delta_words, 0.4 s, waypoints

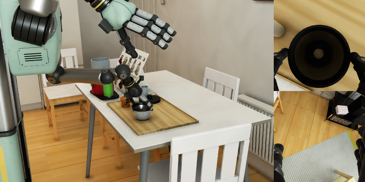R 22 152 877, 66 74 12, 56 -38 -74, 126, tips 0 -75 145, 23 74 147, 0 74 147, -23 74 147. L -4 598 1681, 35 87 35, 70 1 -71, 106, tips 0 63 145, 23 -103 129, 0 -61 147, -23 -98 133. Base. Camera 680, -1 30 96, 100 5 0

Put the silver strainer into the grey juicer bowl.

R right 0 L right 0 tipaway 0 close 17t500492502i500505505m500524501 B500500500
